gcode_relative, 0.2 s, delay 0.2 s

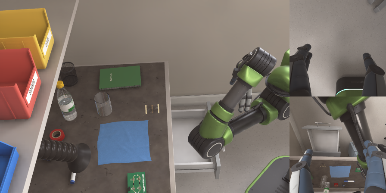R 224 -331 996, 10 -8 -99, 61 79 0, 126, tips 0 -75 146, 12 74 147, -12 74 147. L 710 222 380, 9 -1 -100, -9 -100 0, 126, tips 0 75 145, 12 -74 147, -12 -74 147. Camera 1087 132 1976, -45 -53 -72, -71 70 -7

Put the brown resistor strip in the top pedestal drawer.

T1 G91 G1 X0.2 Y-0.2 Z10.6
T2 G91 G1 X0.4 Y0.0 Z10.9
